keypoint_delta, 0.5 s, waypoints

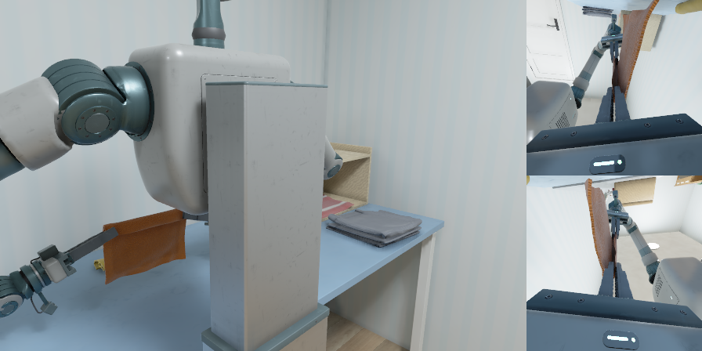R -227 353 1042, -71 -31 -63, 70 -24 -67, 5. L -385 351 886, 66 -30 68, -65 23 73, 5. Base. Camera 563, 0 22 98, 100 -1 0

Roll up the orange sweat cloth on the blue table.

R489503512524490476518510482 L488501512523494475518512481 B500500500
